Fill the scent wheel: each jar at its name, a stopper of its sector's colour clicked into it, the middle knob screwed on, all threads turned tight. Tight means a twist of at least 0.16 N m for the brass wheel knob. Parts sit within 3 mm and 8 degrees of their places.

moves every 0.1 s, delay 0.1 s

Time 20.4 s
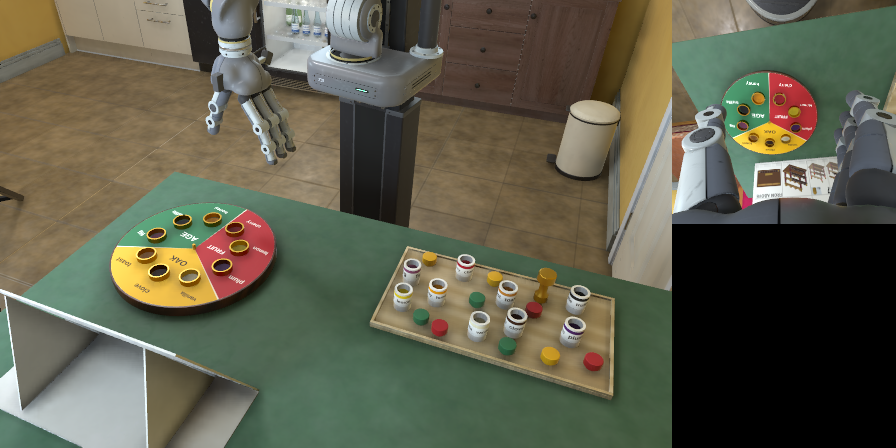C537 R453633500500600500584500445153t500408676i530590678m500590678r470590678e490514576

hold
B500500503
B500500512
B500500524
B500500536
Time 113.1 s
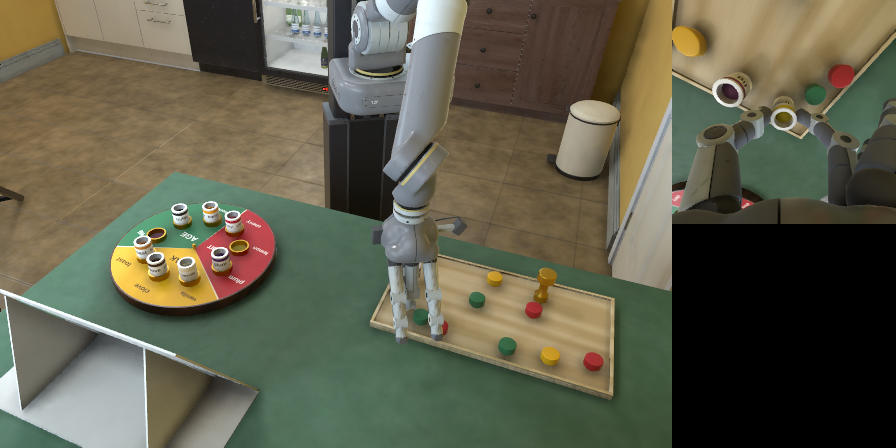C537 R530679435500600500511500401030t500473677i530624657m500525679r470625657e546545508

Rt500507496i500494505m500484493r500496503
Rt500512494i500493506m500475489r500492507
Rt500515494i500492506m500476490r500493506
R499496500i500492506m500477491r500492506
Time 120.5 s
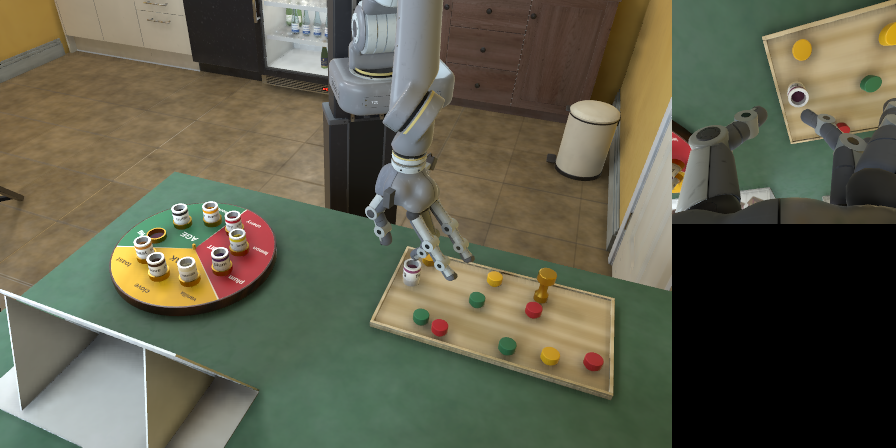C537 R532667454500600500578500438046t500465676i530625657m500534678r470623659e537528523

R507510499
R501507500
hold
hold
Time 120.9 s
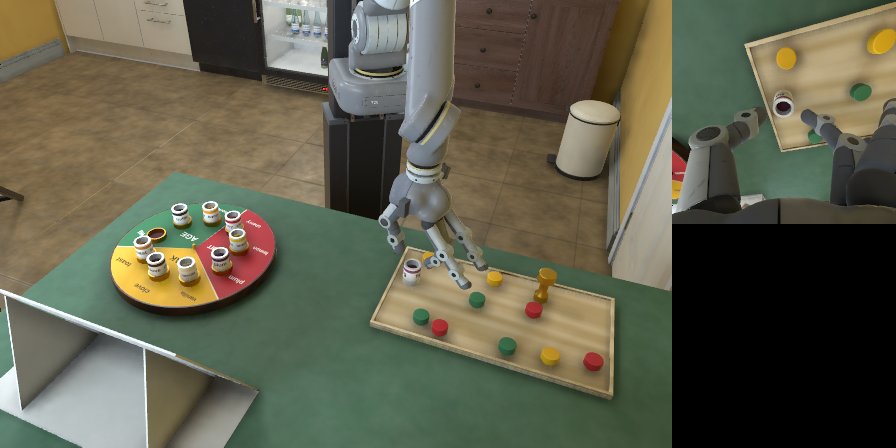C537 R537671453500600500578500438046t500465676i530625657m500534678r470623659e539530521

hold
hold
R500504500
R500509500
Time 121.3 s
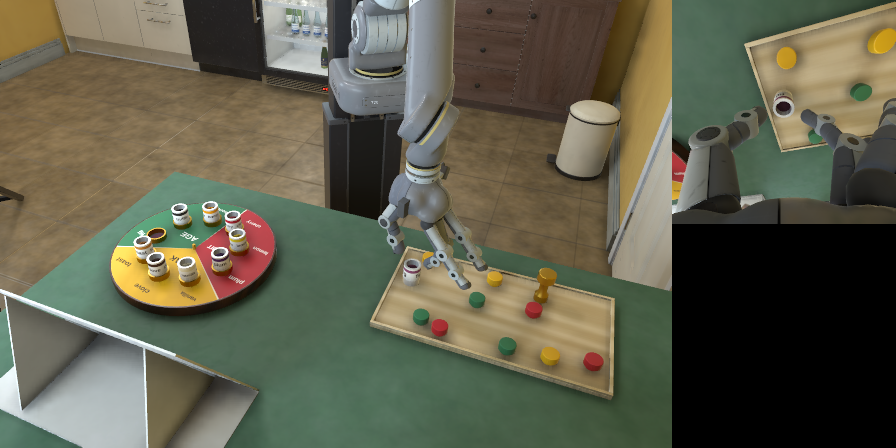C537 R537671453500600500578500438046t500465676i530625657m500534678r470623659e539530521

R500515500
R500517500
R500514500
R500509500
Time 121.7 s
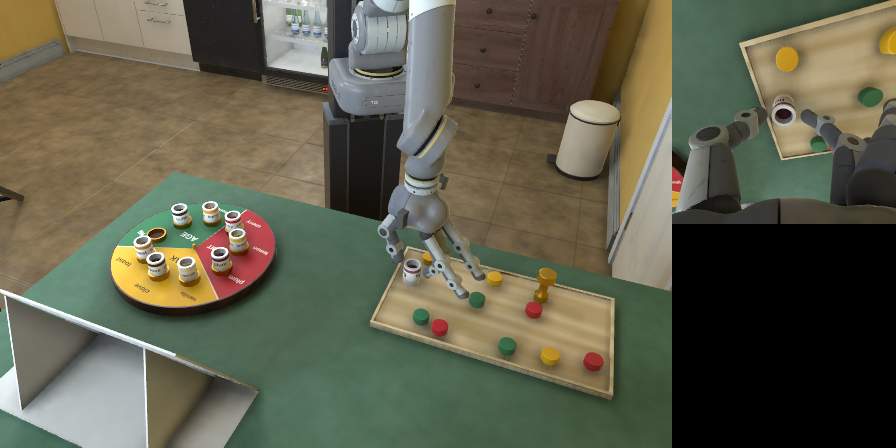C537 R537678453500600500578500438046t500465676i530625657m500534678r470623659e539533518

R500504500
hold
R500500500
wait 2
Rt500508500m500491500r500502498
Rt500512500m500487500
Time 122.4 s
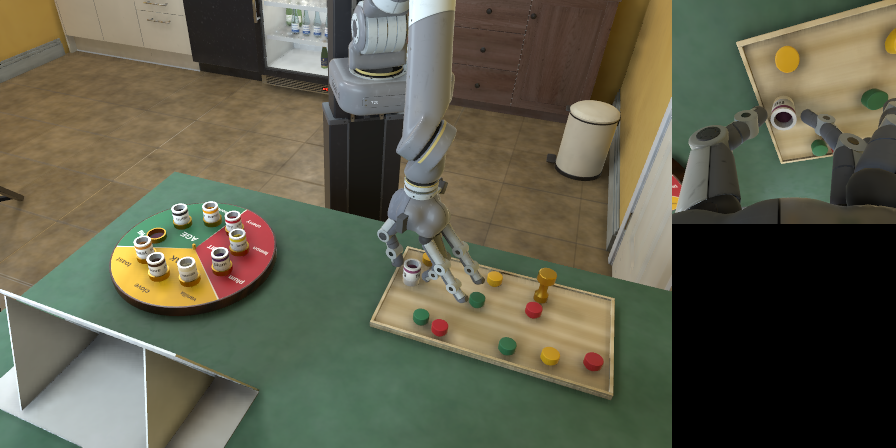C537 R537679453500600500578500438046t500465676i530625657m500534678r470623659e539534516

Rt500512500m500487500
Rm500497499
Rt500504498i500497502m500491496r500501499
Rt500508496i500493506m500481492r500498502
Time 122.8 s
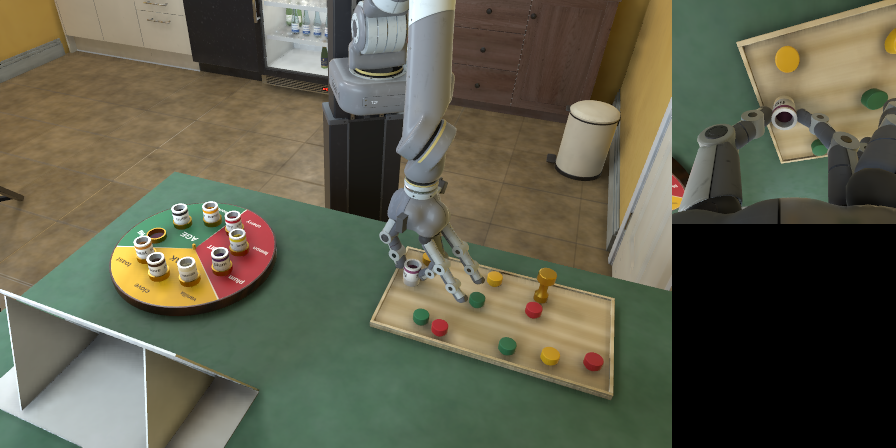C537 R537679453500600500578500438030t500473677i530625657m500527679r470622660e539534516

Rt500512495i500493506m500474490r500494505
Rt500513495i500492506m500477492r500492506
R500495500t500515495i500492506m500477492r500492506
R499487500i500492506r500494504
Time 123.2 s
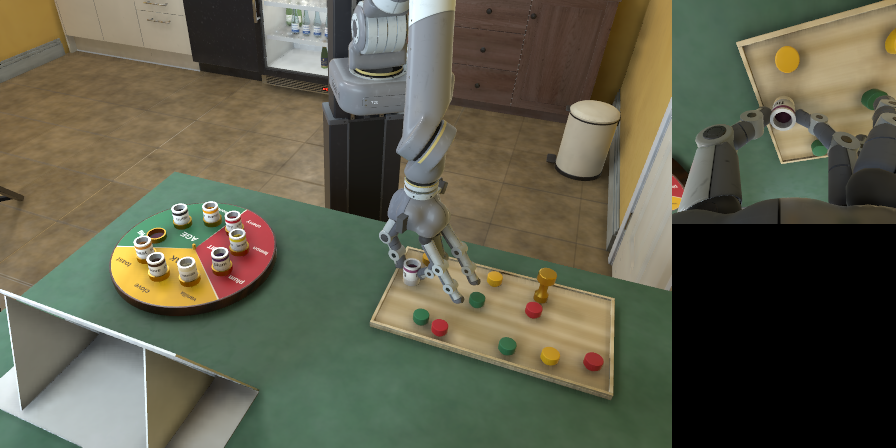C537 R537679453500600500578500438028t500473676i530616664m500523677r470613667e539534516

R494476501i500492505r500498501e500488513
R486466504i500492505
R474465507i500492505r500502498
R461472509i500492505
